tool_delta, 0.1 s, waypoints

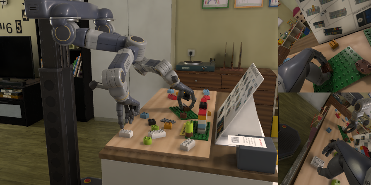R -59 386 1049, 0 100 1, 39 -1 92, 43, tips 16 18 124, 24 76 125, 6 76 125, -10 40 66, -21 39 60. L 235 417 1354, 2 100 0, -99 2 -17, 25, tips 15 -25 124, 23 -65 125, 7 -65 125, -10 -43 56, -22 -41 51. Base. Camera 456, 0 24 97, 100 1 0

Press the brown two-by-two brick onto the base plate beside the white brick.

R500500515501501501498t499502500i500498500m500499500r500500500l501500499 L500500504499499500486t501489496i499506498m499506498r500500501l501501501 B500500500
